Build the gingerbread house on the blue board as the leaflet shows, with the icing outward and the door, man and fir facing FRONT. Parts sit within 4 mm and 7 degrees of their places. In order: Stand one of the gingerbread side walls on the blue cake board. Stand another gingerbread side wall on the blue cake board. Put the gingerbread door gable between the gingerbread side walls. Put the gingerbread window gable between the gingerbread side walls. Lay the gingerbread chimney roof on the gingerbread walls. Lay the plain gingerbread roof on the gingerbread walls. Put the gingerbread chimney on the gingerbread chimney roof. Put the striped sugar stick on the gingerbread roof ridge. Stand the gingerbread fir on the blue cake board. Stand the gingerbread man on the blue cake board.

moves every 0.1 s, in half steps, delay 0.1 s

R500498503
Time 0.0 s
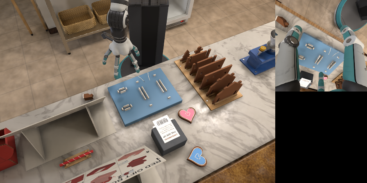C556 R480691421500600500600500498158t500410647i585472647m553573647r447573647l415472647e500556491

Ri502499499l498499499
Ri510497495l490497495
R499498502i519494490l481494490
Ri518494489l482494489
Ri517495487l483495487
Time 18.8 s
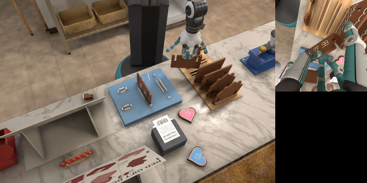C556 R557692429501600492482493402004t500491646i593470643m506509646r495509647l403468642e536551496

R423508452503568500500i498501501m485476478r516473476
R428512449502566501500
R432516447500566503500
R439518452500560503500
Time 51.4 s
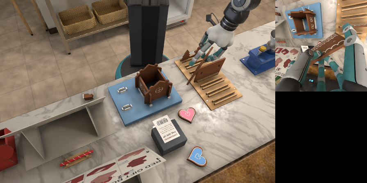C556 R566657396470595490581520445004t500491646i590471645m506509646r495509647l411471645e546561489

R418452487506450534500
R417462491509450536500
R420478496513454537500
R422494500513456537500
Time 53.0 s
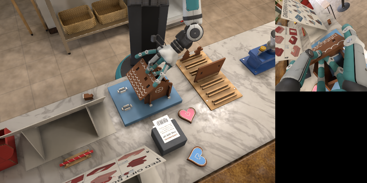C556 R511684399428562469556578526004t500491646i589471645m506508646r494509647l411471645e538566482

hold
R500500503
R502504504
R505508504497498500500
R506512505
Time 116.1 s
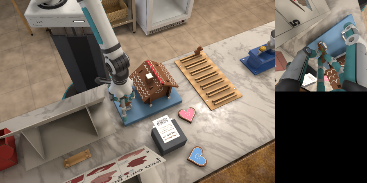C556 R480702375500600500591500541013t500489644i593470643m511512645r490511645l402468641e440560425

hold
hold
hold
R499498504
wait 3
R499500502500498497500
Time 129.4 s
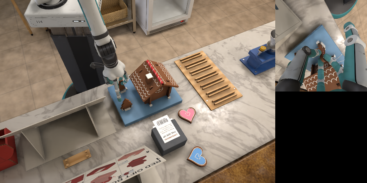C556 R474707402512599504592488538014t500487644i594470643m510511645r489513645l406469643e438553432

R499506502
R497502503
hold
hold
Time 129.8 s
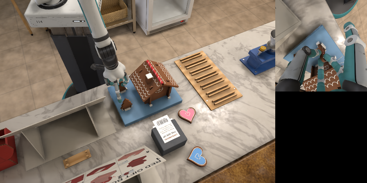C556 R474709401512599504592488538014t500487644i594470643m510511645r489513645l406469643e438554432

hold
R496500502t500499500i502500499m498500499r502499499l498500499
R494500501t500497501i509497494m499502500r501501500l491497494
R494500501t500491502i516495489m503507501r498505501l487496491
Rt500488502i515495488m505510501r495509501l487496491
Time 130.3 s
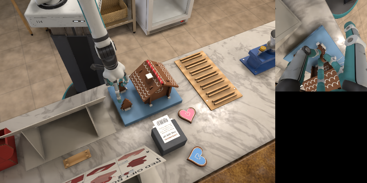C556 R474709401512599504592488538015t500486644i596469642m510512645r489513645l404469641e438554431

Ri511496491m505510501r495508501l490497492
Rt500495501m503505501r497505501l493497494
hold
hold
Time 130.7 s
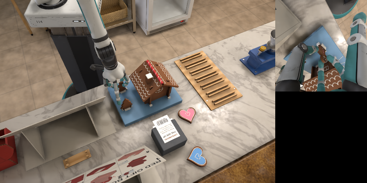C556 R473709401512599504592488538037t500474646i612464630m515522646r484522647l389464630e438554431

Rl499500499
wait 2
R499490502
R496480502
R492464504
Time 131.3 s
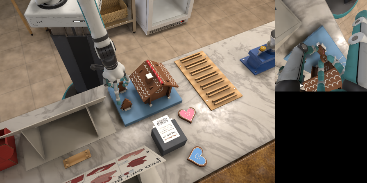C556 R473708401512599504592488538038t500473647i613463629m515522647r484522647l387463629e437553432

R489450507
R486436520
R481428536
R478432542
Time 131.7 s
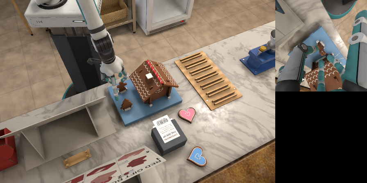C556 R471698403512599504592488537038t500473647i613463629m515522647r484522647l387463629e432546438

R480442543
R486458533
R491474521
hold
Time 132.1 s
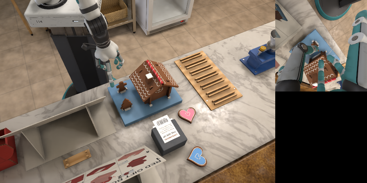C556 R468685411512599503592488538038t500473647i613463629m515522647r484522647l387463629e424537450

R497496503
R497498500
hold
hold
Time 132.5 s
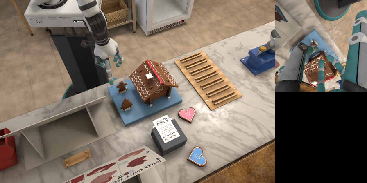C556 R467684412512599504592488538038t500473647i613463629m515522647r484522647l387463629e423536451

hold
hold
hold
hold
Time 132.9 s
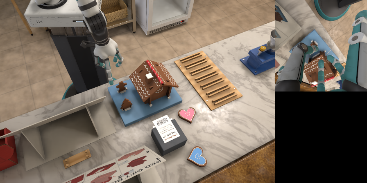C556 R467684412512599504592488538038t500473647i613463629m515522647r484522647l387463629e423536451

hold
hold
hold
hold
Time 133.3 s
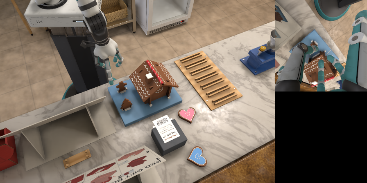C556 R467684412512599504592488538038t500473647i613463629m515522647r484522647l387463629e423536451

done
